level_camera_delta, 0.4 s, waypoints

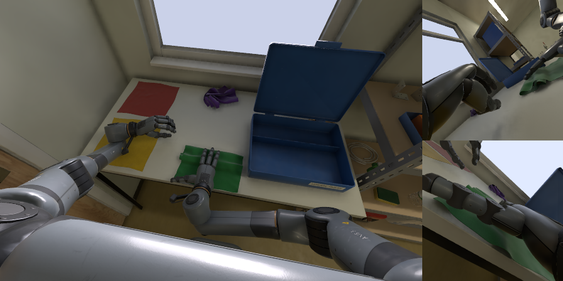R -25 711 308, 8 92 37, 20 -38 90, 96, tips 124 1 32, 33 143 95, 6 153 101, -22 145 96. L -175 624 463, 80 59 14, -58 81 -11, 24, tips 17 -26 124, 25 -67 125, 6 -67 125, -14 -67 121. Base. Head 10 56. Camera 1478, 0 83 56, 100 0 0

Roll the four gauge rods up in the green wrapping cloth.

R498501491499500500500t500500499i500498502m500500500r500500501 L500500500500500500499t500499500i500500501m500500500r500500500 B500500500
